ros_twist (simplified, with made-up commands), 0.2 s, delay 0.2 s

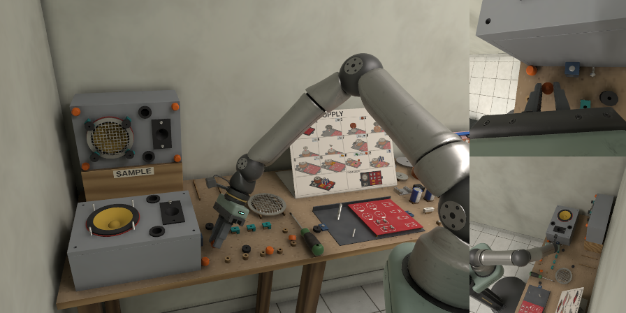R 553 -104 34, 25 51 -83, 67 -71 -23, 20. Base. Camera 295 597 670, 26 -85 -45, -95 -31 4

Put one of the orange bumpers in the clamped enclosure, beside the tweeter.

twist: {linear: {x: -0.007, y: -0.009, z: 0.015}, angular: {x: 0.18, y: 0.54, z: -0.40}}
gripper: {position: 0.000}
cmd_vel: {linear: {x: 0.000, y: 0.000}, angular: {z: 0.00}}
